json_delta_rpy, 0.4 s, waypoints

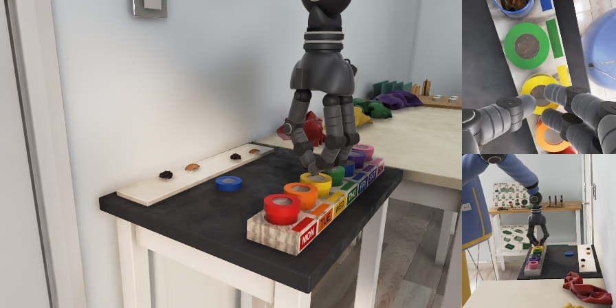R 557 81 86, 0 0 -100, -100 -5 0, 6, tips 0 -15 174, 15 15 177, -15 14 177. Camera 122 525 274, 81 -51 -28, -53 -85 1

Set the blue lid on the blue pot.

{"arm": {"position": {"x": 137.5, "y": 56.4, "z": -2.8}, "rotation": {"roll": 0.1, "pitch": 0.9, "yaw": -7.4}, "grip": 0.38, "thumb": {"thumb_x": 0.0, "thumb_y": -26.0, "thumb_z": 2.0}, "index": {"index_x": 0.0, "index_y": 24.6, "index_z": 1.8}, "middle": {"middle_x": 0.0, "middle_y": 25.5, "middle_z": 1.9}}}
